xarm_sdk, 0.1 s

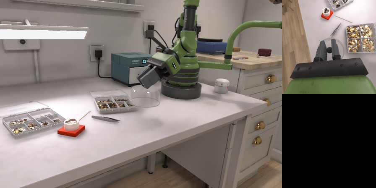R 328 -125 127, 45 -66 -60, -83 -56 -1, 17. Camera 961 -44 286, -94 -13 -30, -15 99 5
arm.set_servo_cartesian([328.2, -124.8, 127.4, -179.5, -53.1, -56.4])
arm.set_gripper_position(151)

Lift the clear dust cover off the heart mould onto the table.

arm.set_servo_cartesian([285.3, -73.0, 115.5, -180.2, -52.8, -55.4])
arm.set_gripper_position(125)
